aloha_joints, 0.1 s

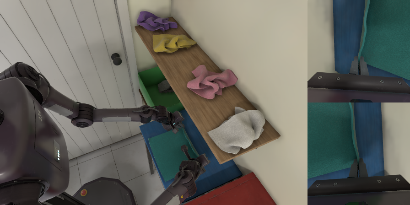R joints 30 17 -40 60 -25 -32 -31, 653 -101 831, 55 26 -79, 82 0 57, 3. L joints 20 1 -17 63 -2 -47 -72, 654 119 832, 57 -9 -82, -82 0 -57, 3. Torso joints 850. Base. Camera 335 -364 1800, 20 58 -79, 93 -38 -5
[0.343, 0.024, -0.295, 1.105, -0.037, -0.813, -1.257, 0.03, 0.528, 0.301, -0.695, 1.051, -0.432, -0.558, -0.547, 0.03, 0.850, 0.000, 0.000, 0.000]

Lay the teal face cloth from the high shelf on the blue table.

[0.328, 0.029, -0.297, 1.141, -0.037, -0.831, -1.255, 0.00, 0.516, 0.315, -0.689, 1.089, -0.441, -0.574, -0.536, 0.00, 0.850, 0.000, 0.000, 0.000]
